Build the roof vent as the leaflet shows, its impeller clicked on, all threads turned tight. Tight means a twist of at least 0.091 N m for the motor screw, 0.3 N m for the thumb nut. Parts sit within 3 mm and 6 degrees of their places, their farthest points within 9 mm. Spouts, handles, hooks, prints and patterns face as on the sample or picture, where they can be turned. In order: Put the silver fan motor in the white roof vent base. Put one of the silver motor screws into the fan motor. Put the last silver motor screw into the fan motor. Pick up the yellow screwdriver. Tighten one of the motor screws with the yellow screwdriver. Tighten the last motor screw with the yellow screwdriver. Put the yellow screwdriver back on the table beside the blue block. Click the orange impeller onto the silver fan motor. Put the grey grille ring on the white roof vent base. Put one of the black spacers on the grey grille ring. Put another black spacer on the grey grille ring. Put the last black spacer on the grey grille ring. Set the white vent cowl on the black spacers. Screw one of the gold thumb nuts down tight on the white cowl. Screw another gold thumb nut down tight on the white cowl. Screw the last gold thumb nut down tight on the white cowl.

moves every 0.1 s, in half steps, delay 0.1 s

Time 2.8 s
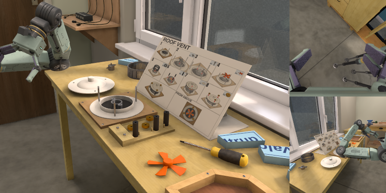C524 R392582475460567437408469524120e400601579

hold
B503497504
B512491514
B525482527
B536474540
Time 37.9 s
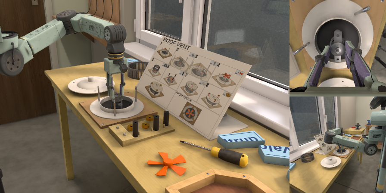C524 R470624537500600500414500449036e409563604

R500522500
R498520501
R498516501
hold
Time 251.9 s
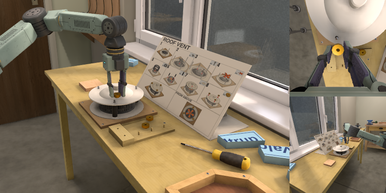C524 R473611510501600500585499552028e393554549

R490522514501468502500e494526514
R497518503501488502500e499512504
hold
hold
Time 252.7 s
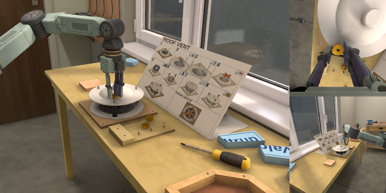C524 R471614513500600500571500570028e390557552

R500514500
R500514500
R500514500
R500512500
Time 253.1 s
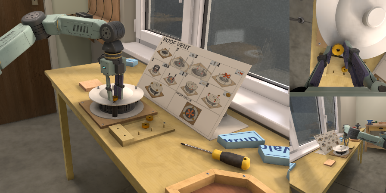C524 R471617513500600500572500570028e390558552

hold
hold
R501500502499546498500
R501500502499594498500
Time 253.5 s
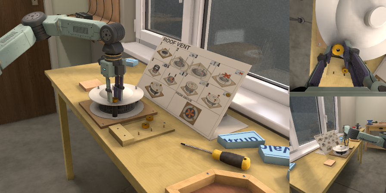C524 R471618513499600500572500570028e390559553

R501500502500610500500
R503500501500610500500
R503500501499612498500
R503500501499612498500e508530506
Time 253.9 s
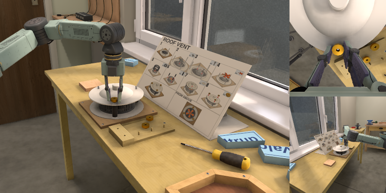C524 R471618513500600500600500491028e391564554

R503500501500610500500
R503500501499610498500
R503500501499610498500
R503500501499610498500
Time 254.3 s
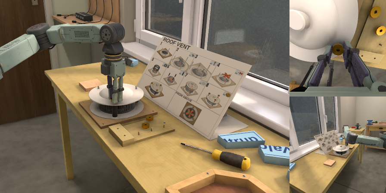C524 R471618513500600500561500421028e392570555

R503500501499612498500e500502500
R503500501499610498500
R503500501499614498500
R504500499500614500500e503508501
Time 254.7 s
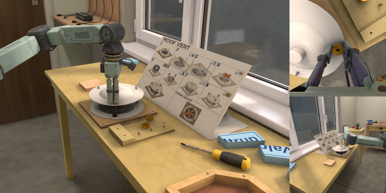C524 R471618513500600500493500400028e393572556

R502500499500612500500e497486499
R502500499499610498500
R502500499500612500500
R502500499500610500500e503494497
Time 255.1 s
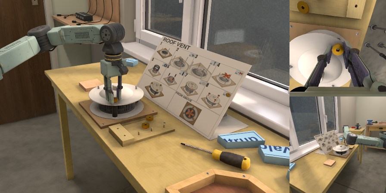C524 R471618513500600500414500448028e393572556

R502500499499610498500e497482497
R502500499500608500500
R502500499500612500500
R502500499499612498500e496496501
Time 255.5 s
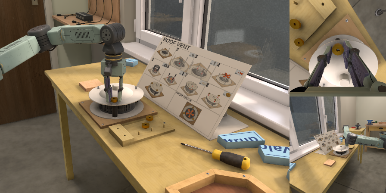C524 R471618513500600500404499528028e393572555

R502500499500612500500
R500500500500612500500e502502499
R500500500499612498500
R500500500499614498500
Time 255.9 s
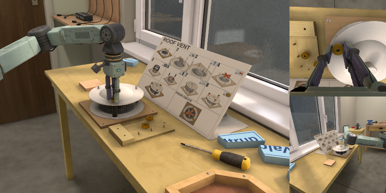C524 R471618513500600500447500585028e393572555

R500500500500610500500
R502500499500604500500
R502500499500564500500
hold
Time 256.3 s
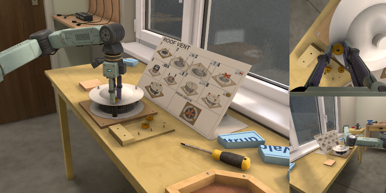C524 R471618513500600500531500595028e394576556

hold
hold
R501500502500500500510
R501500502500500500508
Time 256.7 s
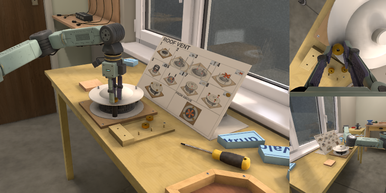C524 R471618513500600500536500593028e394577556

hold
hold
R500500500500474500500
R502500499500430500500
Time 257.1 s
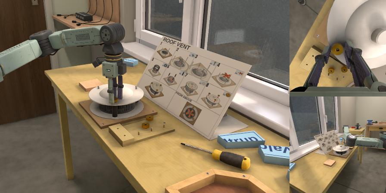C524 R471618513500600500534500594036e394577556

R502500499500400500500e491460497
R500500500500390500500e486444494
R498498501500390500500
R500500500499390498500
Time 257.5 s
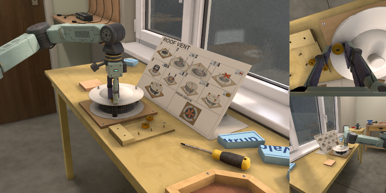C524 R471618513499600500462499592036e392569555

R502500499499392498500
R500500500500388500500e496490499
R500498500500388500500
R500500500500388500500
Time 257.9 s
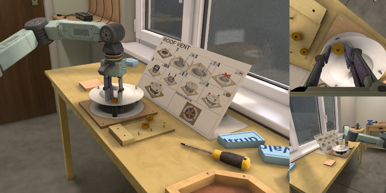C524 R471618513500600500406500535036e391564554

R500500500500390500500
R500500500500390500500
R500500500500388500500e494484496
R501500502500392500500e499510504
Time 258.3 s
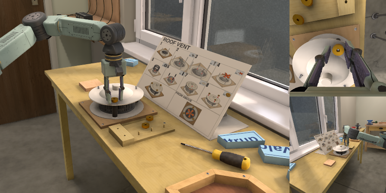C524 R471618513500600500411500455036e390559553

R500500500499388498500e499510504
R500500500500390500500
R498500501500392500500e500502500
R500500500500390500500
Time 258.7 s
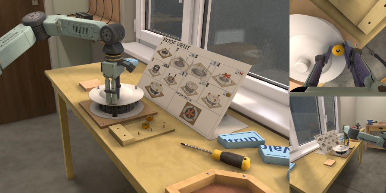C524 R471618513500600500473500404036e390559553

R500500500500390500500e498500501
R500498500500390500500e501508504
R500500500500392500500
R500502500500390500500e501506502
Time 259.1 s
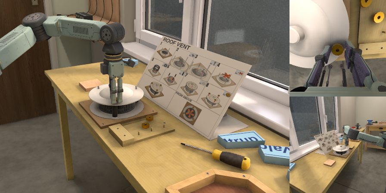C524 R471618513500600500553500415036e390560553

R498500501500390500500
R500500500500390500500e500502500
R500498500500392500500e503506501
R499500498500390500500
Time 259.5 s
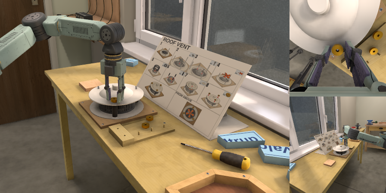C524 R471618513500600500598500480036e390559553

R500502500500388500500e498478492
R500500500500390500500
R500500500500414500500
R500500500500460500500
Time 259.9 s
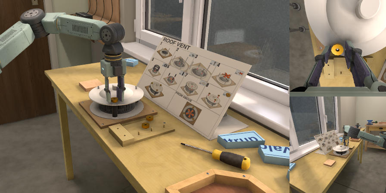C524 R471618513500600500582500558036e389556552

hold
R500500500
hold
R500500500500500500480
hold
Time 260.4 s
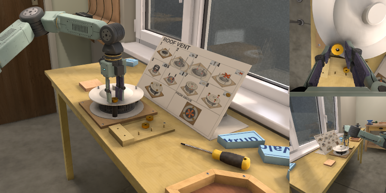C524 R471618513500600500575500566036e389554551

hold
hold
hold
hold
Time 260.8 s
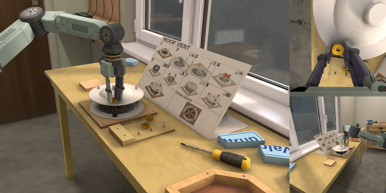C524 R471618513500600500575500566028e389554551

R501500502500526500500
R501500502500570500500
R501500502500600500500
R501500502500612500500
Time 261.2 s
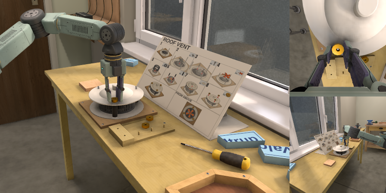C524 R471618513500600500593500537028e389556552

R503500501500612500500e506540513
R503500503500614500500
R503500503500614500500
R503500503500612500500
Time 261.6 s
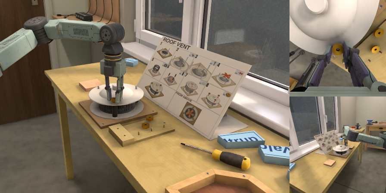C524 R471618513500600500590500456028e391564554

R503500501499610498500
R503500501499614498500
R504500501499612498500
R504500501499612498500
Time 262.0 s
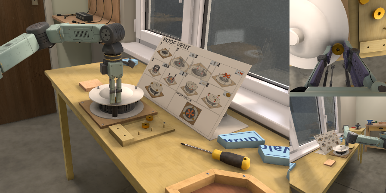C524 R471618513499600500528500404028e392569555

R504500501499610498500
R504500501499612498500e502502499
R504500499499612498500e501492497
R504500499499612498500
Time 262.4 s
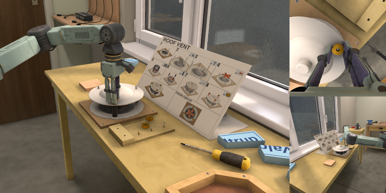C524 R471618513500600500448500415028e393572556

R504500499499614498500
R502500499500612500500e501492497
R502500499500612500500
R502500499500612500500
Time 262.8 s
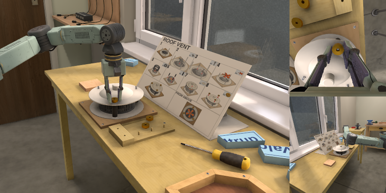C524 R471618513500600500402500482028e393572556

R502500499500610500500e502502499
R502500499500612500500e497488499
R502500499500612500500
R502500499500612500500
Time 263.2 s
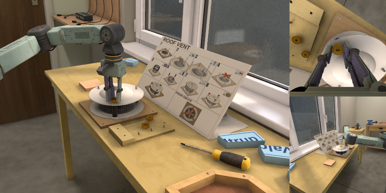C524 R471618513500600500421500561028e393572555

R500500500500610500500e500502500
R500500500500612500500e494486500
R500500500500614500500
R500500500500612500500
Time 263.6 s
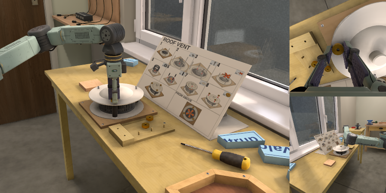C524 R471618513500600500482500598028e393572555

R500500500500586500500
R501500502500540500500
R501500502500510500500
hold
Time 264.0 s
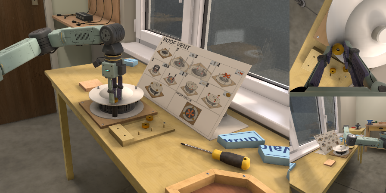C524 R471618513500600500541500591028e393575556

hold
R501500502500498500510
R501500502500498500508
hold
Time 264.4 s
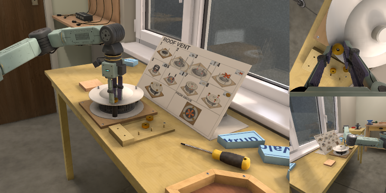C524 R471618513500600500541500591030e393575556

hold
R500500500500476500500
R500500500500436500500
R500500500500408500500
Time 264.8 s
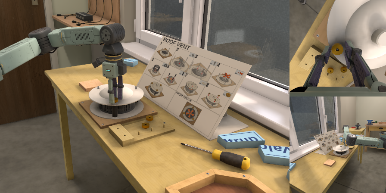C524 R471618513500600500534500594036e393574556

R499500498500396500500
R500498500500396500500
R502500499500398500500
R500500500500398500500
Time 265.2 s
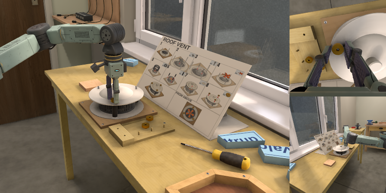C524 R471618513500600500453500588036e392570555

R500500500500396500500e492470494
R500500500499396498500
R500500500499396498500
R500500500500394500500
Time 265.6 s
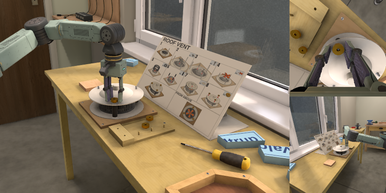C524 R471618513500600500405500530036e391564554

R501500502500398500500
R500498500500396500500e497492499
R500498500500398500500e501504502
R500500500500396500500
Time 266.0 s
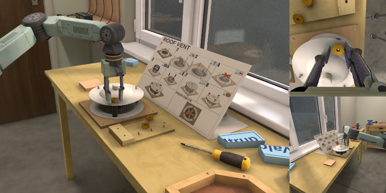C524 R471618513500600500411500454036e390560553

R500502500500398500500e498500501
R498500501500396500500e499506503
R500500500500396500500
R500500500500396500500e501504502
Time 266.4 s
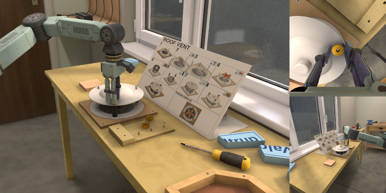C524 R471618513500600500459500409036e390560553

R500500500500398500500
R501502502500398500500e498500501
R500498500500396500500e501506502
R499498498500396500500
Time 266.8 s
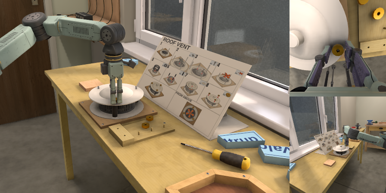C524 R471618513500600500544500410036e390559553

R500500500500394500500e499494498
R498500501500396500500e501506502
R500500500500396500500
R500500500500394500500e503506501
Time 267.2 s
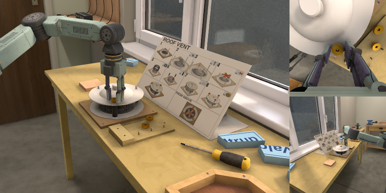C524 R471618513500600500595500468036e390560553

R499500498500398500500e503510503
R500502500500398500500
R500500500500396500500
R500498500500420500500
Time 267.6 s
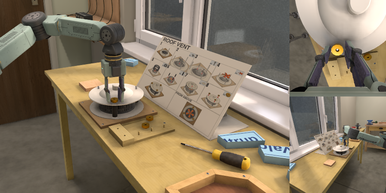C524 R471618513500600500590500544036e390559553

R500500500500460500500
hold
hold
hold
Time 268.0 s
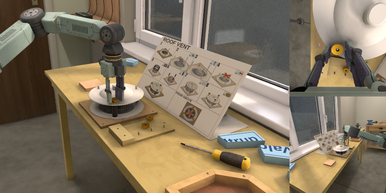C524 R471618513500600500574500567036e389555551

R500500500500502500480
hold
hold
hold
hold
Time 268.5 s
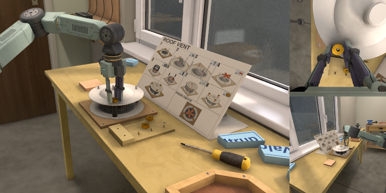C524 R471618513500600500575500566029e389555552

hold
R501500502500524500500
R501500502500568500500e505526509
R501500502500600500500
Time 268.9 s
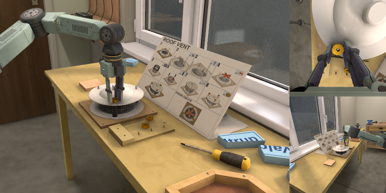C524 R471618513500600500579500561028e389556552

R501500502500612500500
R503500501500612500500
R503500501500612500500
R503500501500614500500
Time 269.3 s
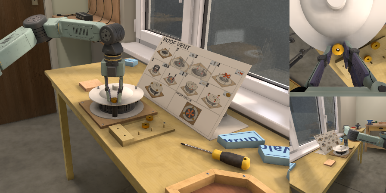C524 R471618513500600500600500498028e390562554

R503500501500610500500
R503500501500614500500e506532506
R503500501499612498500
R503500501499610498500
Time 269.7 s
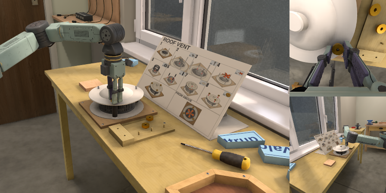C524 R471618513499600500557500418028e392569555

R504500501499610498500
R504500501499614498500e503512501
R504500501499614498500e499494498
R504500501500612500500
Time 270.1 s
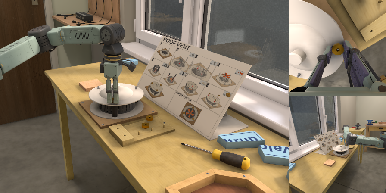C524 R471619513500600500477500403028e393572556

R504500499500614500500
R504500499499612498500e501506502
R502500499497614499500e497488499
R502500499498612501500
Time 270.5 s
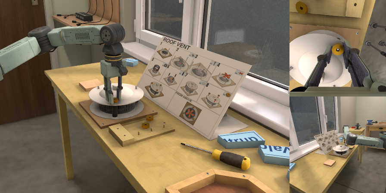C524 R471619513500600500413500451028e393573556

R502500499500610500500
R502500499500612500500e500498500
R502500499500610500500e497488499
R502500499500610500500
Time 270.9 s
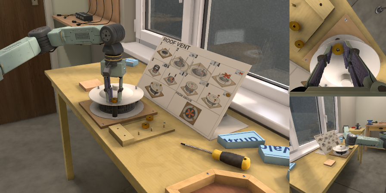C524 R471619513500600500403500523028e393572556

R502500499500612500500
R502500499500612500500e498498501
R500500500500612500500e496486499
R500500500500612500500
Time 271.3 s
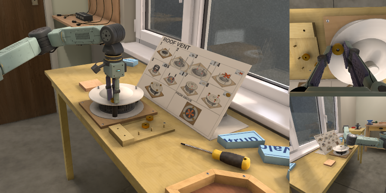C524 R471619513500600500460500592028e393573556

R500500500500610500500
R500500500500588500500
R500500500500544500500
hold
